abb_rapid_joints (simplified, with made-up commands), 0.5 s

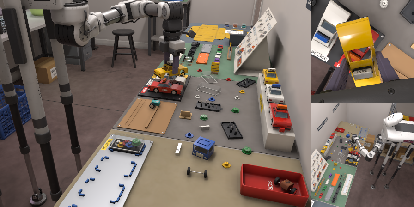R joints -65 93 79 128 81 97 84, 613 8 922, 0 0 -100, 54 -84 0, 49. Torso joints 588. Base. Camera 560 -1042 1322, -1 88 -47, 100 1 1
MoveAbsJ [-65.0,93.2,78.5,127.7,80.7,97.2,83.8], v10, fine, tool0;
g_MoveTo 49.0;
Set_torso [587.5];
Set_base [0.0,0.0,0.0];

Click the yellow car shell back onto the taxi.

MoveAbsJ [-74.6,93.8,78.5,123.4,80.5,97.8,119.5], v200, fine, tool0;
g_MoveTo 39.0;
Set_torso [589.2];
